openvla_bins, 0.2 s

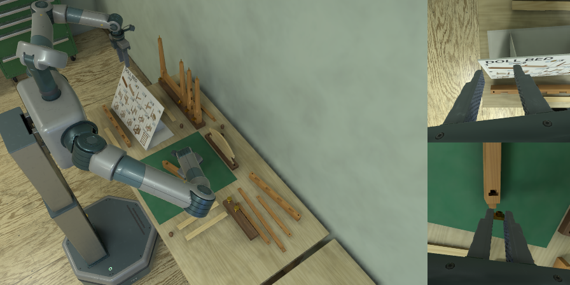R -93 174 1842, 12 44 89, 67 -69 25, 17. L -503 -452 2036, -1 60 80, 67 60 -43, 48. Base. Camera 2448, 2 -60 -80

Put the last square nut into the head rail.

120 130 142 128 123 117 0 128 128 128 128 128 128 95 128 128 128
